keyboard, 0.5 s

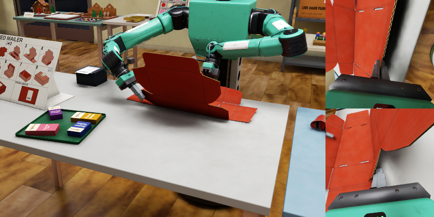R -91 528 1370, 63 71 -32, -45 0 -89, 0. L 196 532 1464, -29 79 -55, 35 62 71, 3. Base. Camera 567, 0 39 92, 100 0 0

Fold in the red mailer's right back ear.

R> d50 r31 w20 L> x3
